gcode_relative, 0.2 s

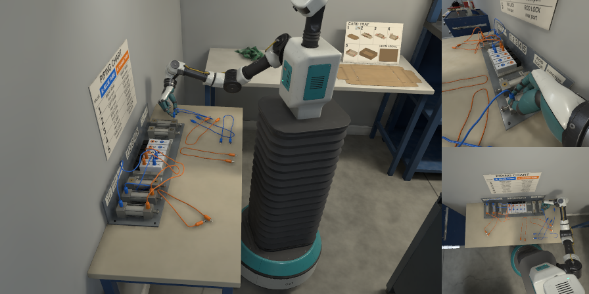R 538 -262 954, -32 51 -80, 85 53 0, 3, tips 16 34 124, 16 58 125, 7 45 62, -10 43 56, -22 42 51. Base. Camera 615 1191 1864, -17 -77 -61, -98 21 2

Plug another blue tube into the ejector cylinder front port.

G91 G1 X0.0 Y0.0 Z0.0 A0.0 B0.0 C0.0 S0.0
M100 (index) 0.5 -0.5 -0.9
